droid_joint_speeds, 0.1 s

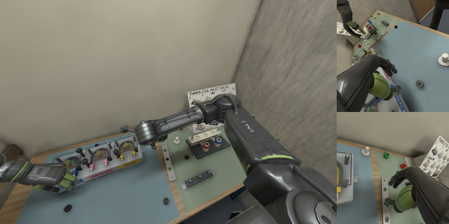R joints 88 27 -99 115 54 -103 124, 454 -106 980, 0 0 -100, 80 -60 0, 33, tips 14 23 124, 24 70 125, 7 71 126, -10 40 66, -21 39 60. L joints 67 67 -75 95 117 -74 -80, 411 290 949, 0 0 -100, 17 99 0, 32, tips 16 -23 124, 24 -71 126, 7 -70 125, -10 -40 66, -21 -39 60. Torso joints 474. Base. Camera 103 -29 1456, 73 -30 -61, -37 -93 0

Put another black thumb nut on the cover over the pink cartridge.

[0.21, 0.78, -0.24, 0.47, 0.08, -0.03, 0.31, 0.66, 0.000, 0.000, 0.000, 0.000, 0.000, 0.000, 0.000, 0.000, 0.000, 0.000, 0.000, 0.000, 0.000, 0.000, 0.000, -0.26, 0.38, -0.11, 0.32, -0.06, 0.49, 0.17, 0.66, 0.000, 0.000, 0.000, 0.000, 0.000, 0.000, 0.000, 0.000, 0.000, 0.000, 0.000, 0.000, 0.000, 0.000, 0.000, -0.048, 0.000, 0.000, 0.00]
